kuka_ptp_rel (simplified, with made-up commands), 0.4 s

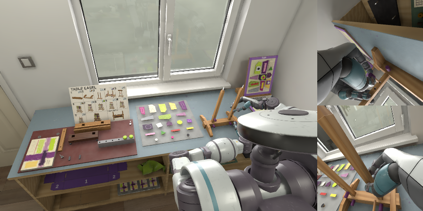R joints 54 60 -34 80 119 -44 1, 774 -390 161, 0 82 -57, 100 1 1, 14, tips 21 41 153, 32 75 154, 5 76 154. L joints 68 -4 -87 82 -28 -54 -30, 682 -388 90, 100 3 -1, -3 91 41, 1, tips 22 -43 153, 25 -73 154, 9 -56 78. Torso joints 478. Base. Camera -140 383 1112, 73 -16 -67, -19 -98 2

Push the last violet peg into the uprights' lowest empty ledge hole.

R: PTP_REL {A1 -0.03, A2 -0.03, A3 0.02, A4 -0.07, A5 0.04, A6 -0.03, A7 -0.07}
R: GRIP(0.0)
R: SET_index({index_x 0.3, index_y 1.4, index_z 1.0})
L: PTP_REL {A1 0.24, A2 -0.20, A3 0.24, A4 -0.90, A5 0.14, A6 0.78, A7 0.02}
L: GRIP(0.0)
